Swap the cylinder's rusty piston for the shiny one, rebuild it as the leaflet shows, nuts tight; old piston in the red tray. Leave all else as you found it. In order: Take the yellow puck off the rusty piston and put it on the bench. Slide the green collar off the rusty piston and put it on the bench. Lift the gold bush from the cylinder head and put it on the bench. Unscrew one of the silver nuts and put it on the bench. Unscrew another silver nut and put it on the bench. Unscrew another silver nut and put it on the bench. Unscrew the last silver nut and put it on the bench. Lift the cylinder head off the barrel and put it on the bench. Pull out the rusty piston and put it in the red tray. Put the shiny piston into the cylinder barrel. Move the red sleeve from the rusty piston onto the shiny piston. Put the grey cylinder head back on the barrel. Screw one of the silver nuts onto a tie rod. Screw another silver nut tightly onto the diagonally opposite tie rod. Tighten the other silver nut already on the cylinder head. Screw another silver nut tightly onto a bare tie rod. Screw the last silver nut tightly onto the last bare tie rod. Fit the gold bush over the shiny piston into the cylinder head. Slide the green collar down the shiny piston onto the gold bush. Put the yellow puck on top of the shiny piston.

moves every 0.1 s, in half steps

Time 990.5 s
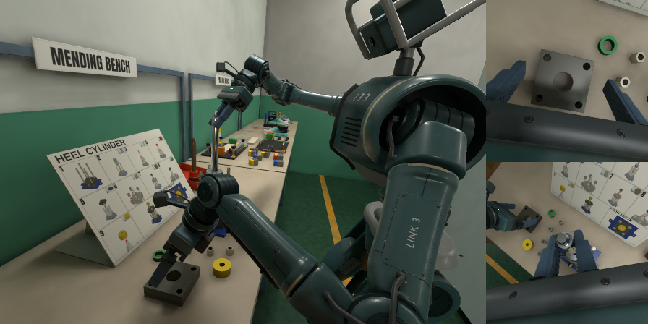C517 R479528419446576465446500584020e541503504 L463593355452587512524500597107e543567301

R503512501
hold
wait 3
R502494499
R502492499
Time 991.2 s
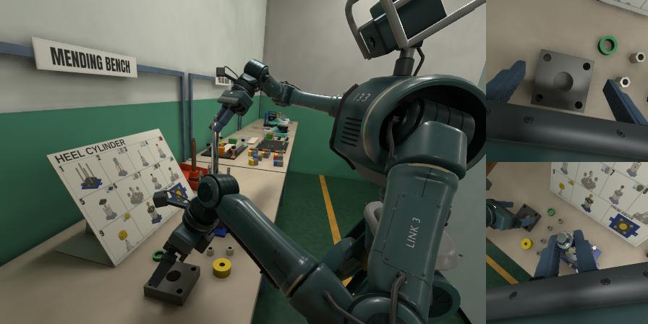C517 R479530419446577465446500584020e541504504 L463593355452587512524500597107e543567301

hold
hold
hold
R503498501
R503502501
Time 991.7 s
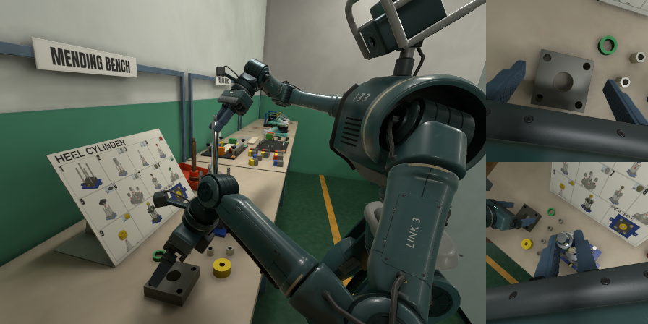C517 R479529419446577465446500584020e541504504 L463593355452587512524500597107e543567301

R502504499
R502506499
R502508499
R500510500
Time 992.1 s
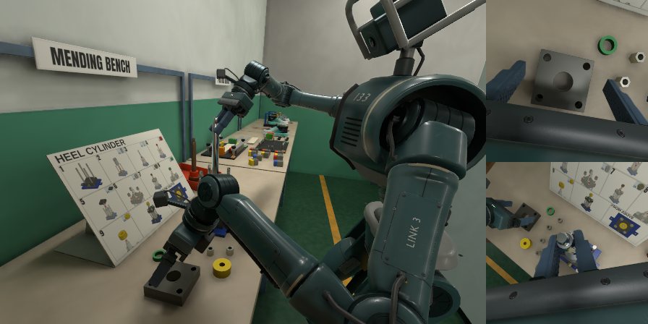C517 R479531419446577466446500584020e541505504 L463593355452587512524500597107e543567301

R500510500
R499512498
R499512498
R499512498
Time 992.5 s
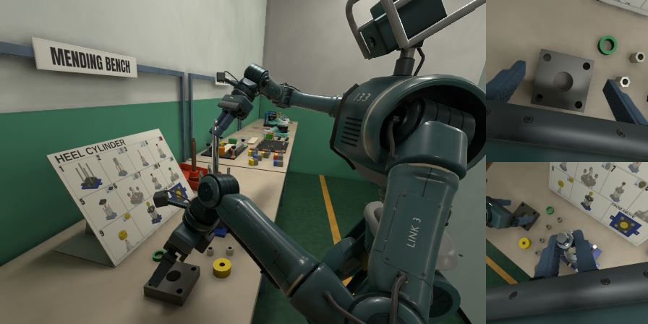C517 R479533419446577466446500584020e541506504 L463593355452587512524500597107e543567301

R500508500
hold
hold
hold
R499508498
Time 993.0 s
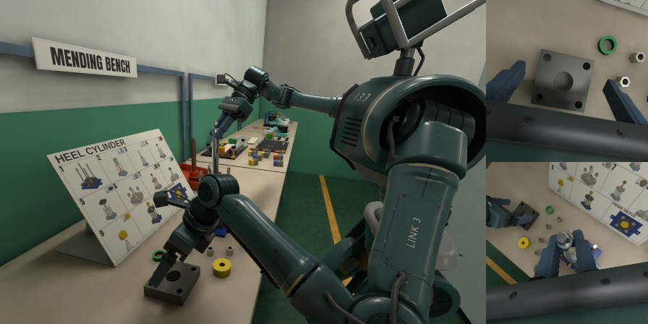C517 R479534419446577465446500584020e541507504 L463593355452587512524500597107e543568301

R499520498
R499534498
R500544500
R500548500
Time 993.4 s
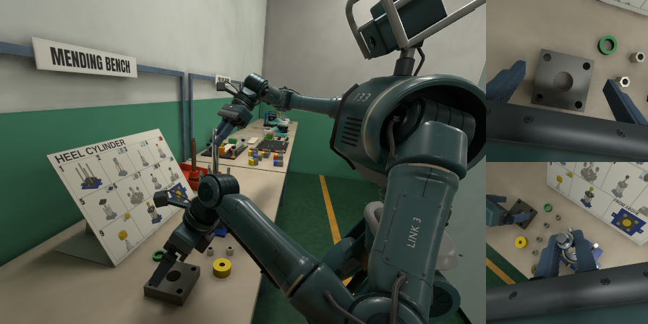C517 R479541419446577466446500584020e542510505 L463593355452587512524500597107e543567301

R499548498
R499548498e501518502
R499546498
R500536500
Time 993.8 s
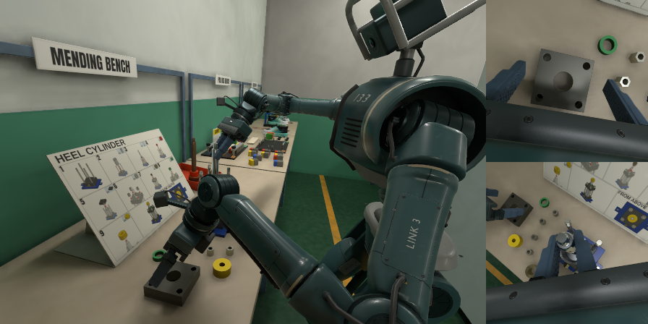C517 R479551419446577466446500584020e542515505 L463593355452587512524500597107e543568301

R500526500
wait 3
R499502498
R499506498
R499510498
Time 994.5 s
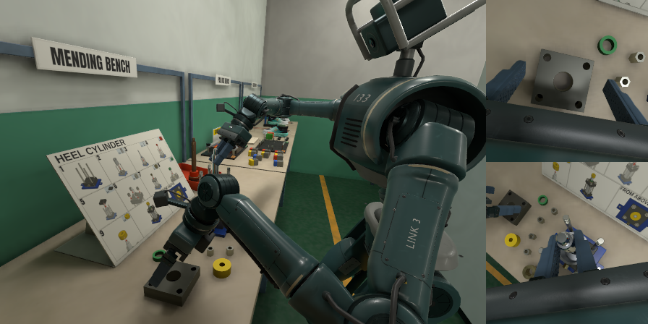C517 R479554419446577465446500584020e542517506 L463593355452587512524500597107e543568301

R499514498
R500498500
hold
hold
hold
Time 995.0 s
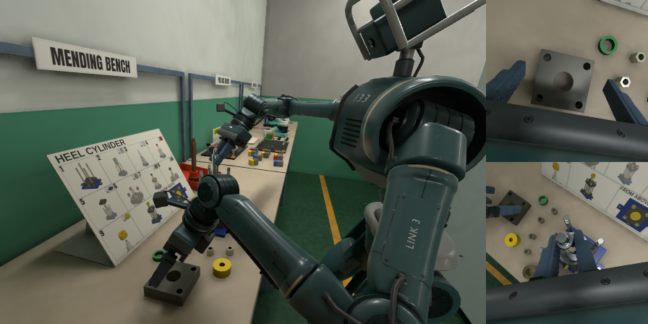C517 R479554419446576465446500584020e542517506 L463593355452587512524500597107e543568301

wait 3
R499500498
R499504498
R499508498
R499512498
R499516498
R499520498
R499526498
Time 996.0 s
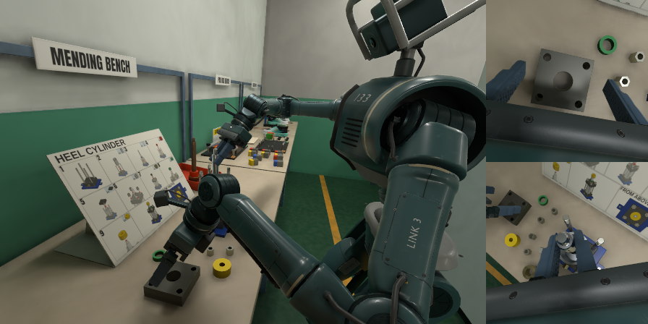C517 R479554419446576465446500584020e542517506 L463593355452587512524500597107e543568301

R499530498500500500500
R499534498
R499538498
R499498498
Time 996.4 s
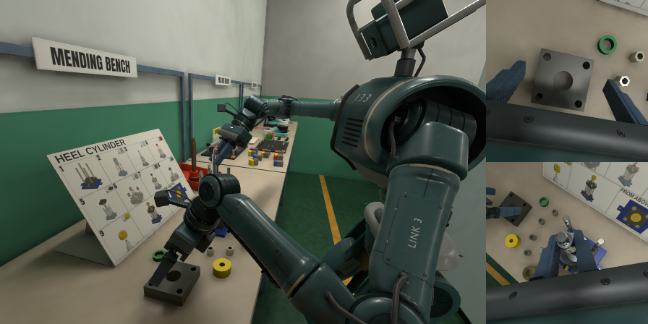C517 R479554419445575464446500584020e543518506 L464593355452587512524500597107e543568301

hold
hold
hold
hold
R501498502500500500500
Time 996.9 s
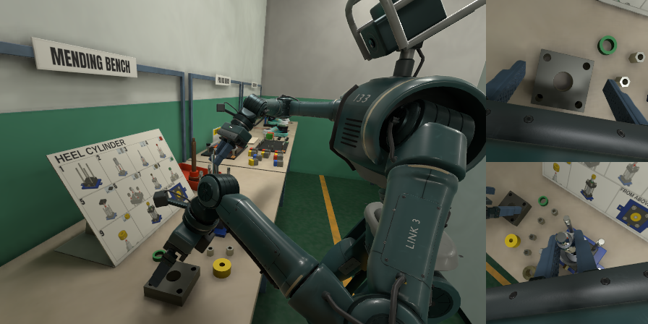C517 R479554419445576465446500584020e542517505 L463593355452587512524500597107e543568301

R502500499
R500504500
R500508500
R500512500
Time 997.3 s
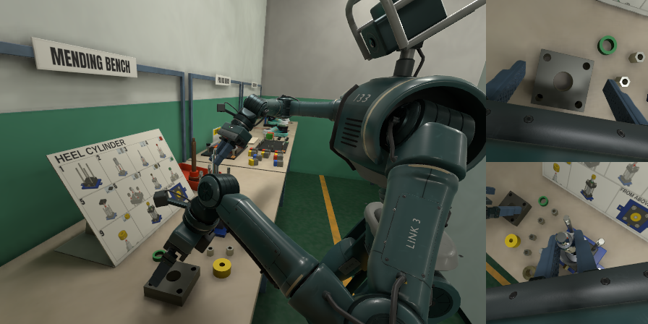C517 R479554419445576465446500584020e542518506 L463593355452587512524500597107e543568301

R500518500
R500522500501500497500
R499526498
R499532498
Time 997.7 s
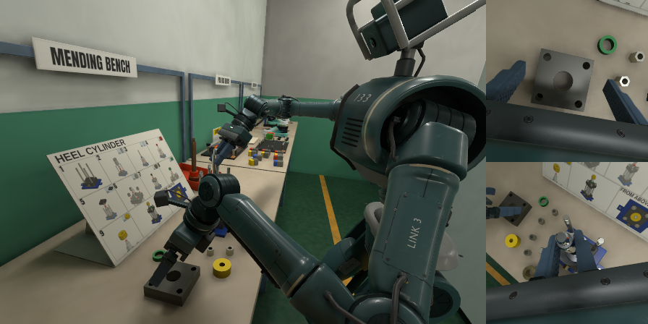C517 R479554419445575465446500584020e542518506 L463593355452587512524500597107e543568301

R499536498
R499540498
R499546498
R499550498
